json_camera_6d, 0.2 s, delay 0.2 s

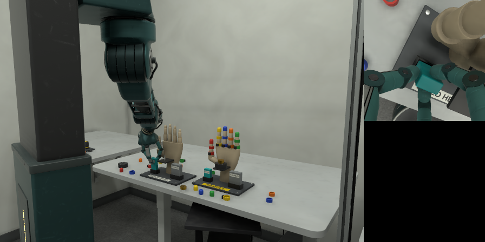R -140 190 1432, 18 93 33, 78 7 -62, 17, tips 0 -16 151, 15 9 151, -15 9 152. Base. Camera 459, 0 -99 -14
{"arm": {"position": [-0.140, 0.190, 1.432], "rotation": [0.598, -0.371, 0.710, 0.781, 0.071, -0.620], "gripper": 0.017, "thumb": [0.000, -0.016, 0.151], "index": [0.015, 0.009, 0.151], "middle": [-0.015, 0.009, 0.152]}, "base": [0.000, 0.000, 0.000]}

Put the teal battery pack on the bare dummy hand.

{"arm": {"position": [-0.140, 0.193, 1.433], "rotation": [0.598, -0.372, 0.710, 0.781, 0.071, -0.620], "gripper": 0.002, "thumb": [0.000, -0.010, 0.148], "index": [0.003, 0.003, 0.146], "middle": [-0.001, 0.001, 0.144]}, "base": [0.000, 0.000, 0.000]}
